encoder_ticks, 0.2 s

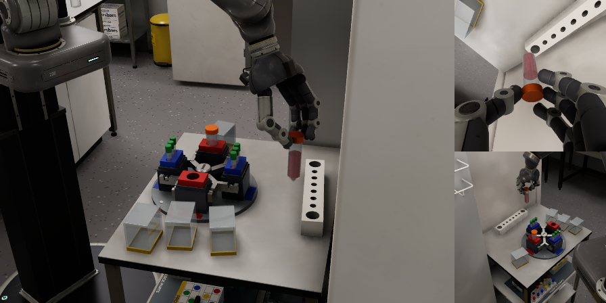R joints 6 42 29 90 -58 40 -41, 767 139 1082, 43 -2 -90, 18 98 7, 29, tips 0 -24 175, 30 20 176, 0 28 179, -30 17 176. Torso joints 887. Base. Camera 1343 -735 1637, -57 65 -50, 76 65 -2
2120,2530,2374,3073,1385,2498,1586,29,0,-24,175,30,20,176,0,28,179,-30,17,176,887,0,0,2048

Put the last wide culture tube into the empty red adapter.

2096,2445,2339,3175,1367,2512,1759,14,0,-16,172,30,20,176,0,16,176,-30,17,176,886,0,0,2048
